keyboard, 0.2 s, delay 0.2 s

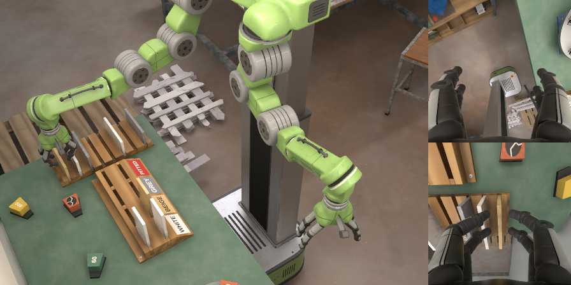R -567 1326 1192, -7 99 12, -85 0 -52, 31, tips 19 -23 146, 18 23 147, -18 23 146, -18 -24 146. L 257 1230 798, 0 100 0, -99 0 -14, 126, tips 18 74 147, 18 -74 147, -18 -74 147, -18 74 147. Base. Camera 1447, -3 73 68, 100 4 0

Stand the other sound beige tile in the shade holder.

R> a1 f12 w1 x11 thumb 0 2 0 index 0 -2 0 middle 0 -1 0 ring 0 1 0
